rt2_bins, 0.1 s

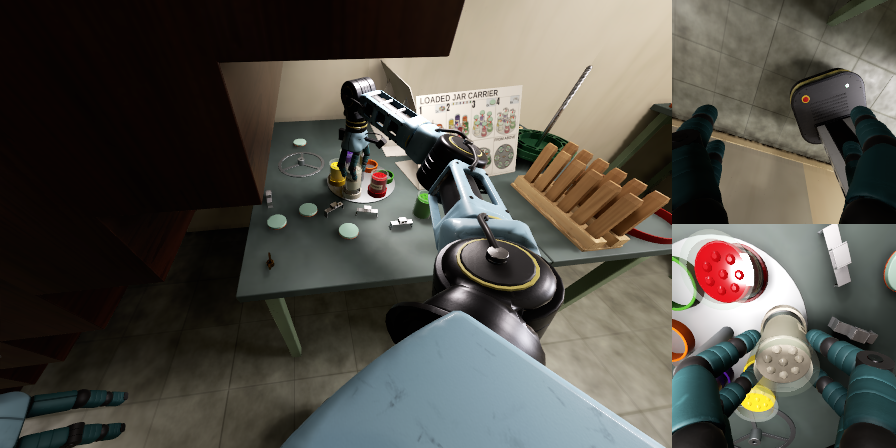R 496 -560 102, -1 0 -100, -20 98 0, 38, tips 19 -27 130, 19 27 130, -19 27 131, -19 -28 131. L 364 178 121, 0 0 -100, -34 -94 0, 112, tips 19 66 131, 19 -66 131, -19 -66 131, -19 66 131. Base. Head -47 46. Camera 108 -60 513, 47 -51 -72, -73 -68 0

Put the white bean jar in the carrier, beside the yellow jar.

0 129 127 125 128 128 128 203 128 128 128 128 128 128 128 128 128 128 128 128 128 128 128 128 128 128 0 128 128 128 128 128 128 128 128 128 128 128 128 128 128 128 128 128
